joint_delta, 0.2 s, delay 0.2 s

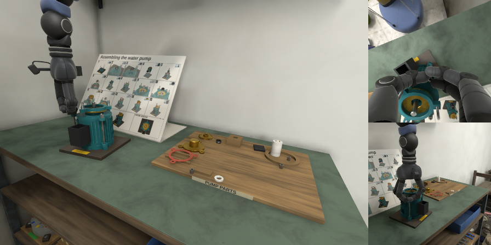R joints 89 19 -113 108 -68 -8 126, 639 1 128, 0 0 -100, 62 78 0, 0, tips 0 -12 158, 15 1 155, -15 13 161. Torso joints 888. Base. Camera 141 -498 303, 93 20 -30, 22 -97 4

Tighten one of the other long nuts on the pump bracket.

R483506530493475496780500t500521485i500491496m500479488 T494 B500500500
